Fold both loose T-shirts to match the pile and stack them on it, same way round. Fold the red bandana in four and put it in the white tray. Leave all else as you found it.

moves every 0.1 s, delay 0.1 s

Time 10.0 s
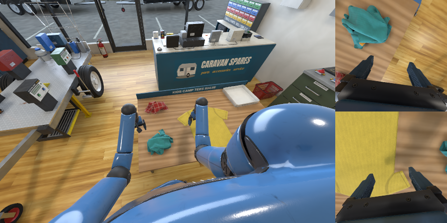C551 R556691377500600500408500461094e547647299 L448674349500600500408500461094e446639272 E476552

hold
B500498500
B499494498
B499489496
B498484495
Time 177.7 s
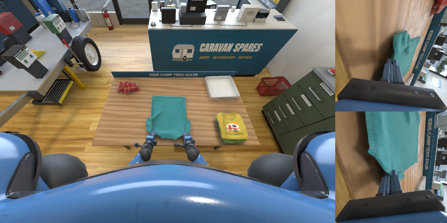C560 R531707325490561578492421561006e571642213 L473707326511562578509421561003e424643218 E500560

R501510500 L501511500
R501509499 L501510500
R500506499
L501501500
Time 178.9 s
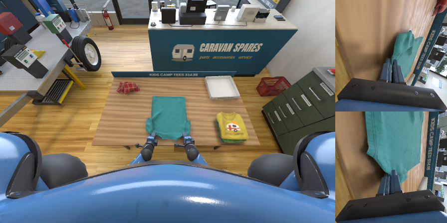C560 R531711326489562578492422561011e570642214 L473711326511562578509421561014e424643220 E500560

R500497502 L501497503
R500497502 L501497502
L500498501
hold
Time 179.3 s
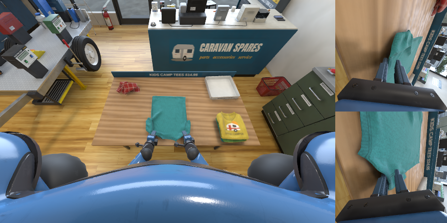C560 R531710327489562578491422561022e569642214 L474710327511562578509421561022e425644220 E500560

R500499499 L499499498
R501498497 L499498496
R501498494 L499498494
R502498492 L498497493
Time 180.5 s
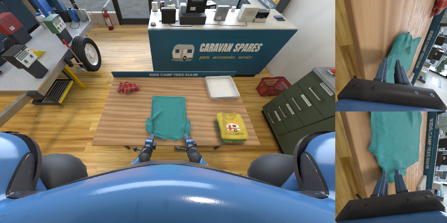C560 R533707319489562578491422561022e574639209 L472707320511562578509421561022e418640217 E500560

hold
hold
R501498500500499499500 L499498500
R502497500499497497500 L497497500498499499500
R505497499498494494500 L495496499496497497500
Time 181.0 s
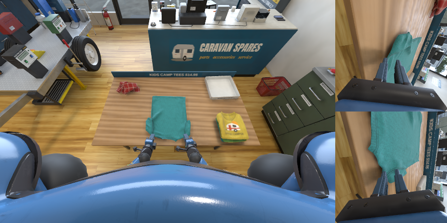C560 R533707319489562578491422561022e574639209 L471707320511562578509421561022e418640216 E500560

R507496499498493492504 L493494499496496496504
R510493499497491491500 L490493500495496496500
R513492499496490489500 L488492500494496495500
R514491500496489488500 L486491500493495494500
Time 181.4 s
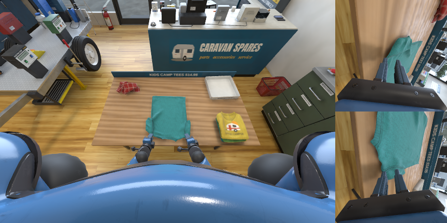C560 R536705319488566574476426563022e569638205 L468705319511566574502425567022e421639212 E500560

R515491501496488488504 L485491500493495494504
R516491501496488488500 L484492501493495495500
R516492501496488489500 L484493501493495496500
R513493501494488490500 L486494502492495498500
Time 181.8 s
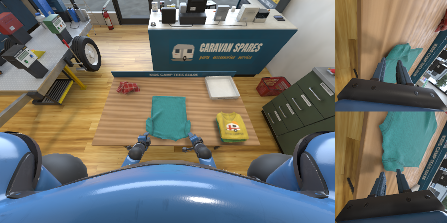C560 R543701319489573568453436561030e558638202 L462701319512573567490433574030e431639206 E500560

R511494502493487490500 L488495503492496499500
R511495503493487490500 L488496505492496500500
R512495505493488491500 L488496507491495500500
R513495506493488491500 L487497508491495500500
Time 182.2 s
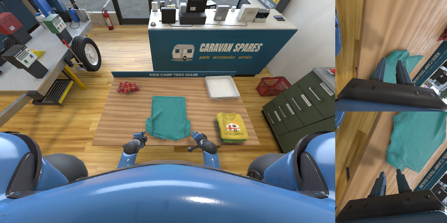C560 R548699320488580558433450555030e550640207 L456699321509580559484443580030e439640208 E500560

R513494507493488491508 L486497510491495500508
R513494508493488491500 L486496512491495500500
R514494509493488491500 L485496513492496500500
R515494510493488491500 L485496513492496501500
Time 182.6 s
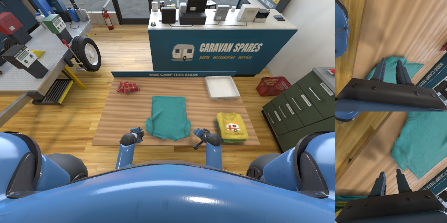C560 R554696322489588547418466545030e548644216 L450697325505588548477454586033e444645217 E500560

R515494510492488491500 L484496514491495501500
R516494511492488491500 L484496515491495500500
R516493512493488491500 L484497516491496500500
R514494510494489492500 L486497514492496500500
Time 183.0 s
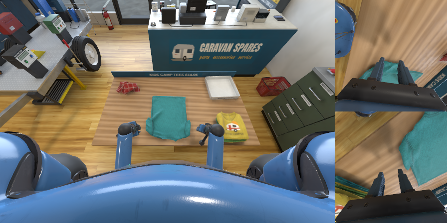C560 R561694327494593535407482532038e549648228 L443696331502593537472465589038e446649230 E500560

R512495508495491494500 L488496512494497500500
R509496506496494495500 L491497508496498500500
R506496504498496496500 L494498505497498501500
R503498502499498498500 L497499502
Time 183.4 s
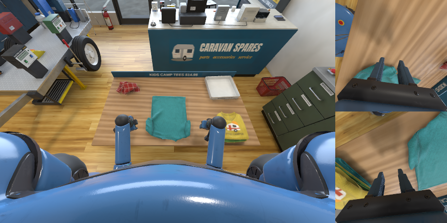C560 R567691331499596527402494519038e551650238 L438694337501596527467475591038e446651243 E500560

L499499501
hold
hold
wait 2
B500499502
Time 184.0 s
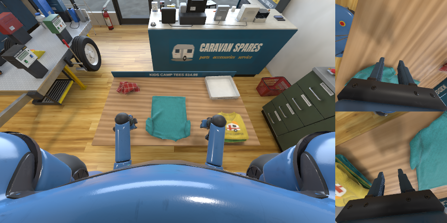C560 R567691331500597526402495518038e551650239 L437694337500596526467475591038e446651243 E500560

B500495509
B501490520
B502484531
R502500501 B503479540
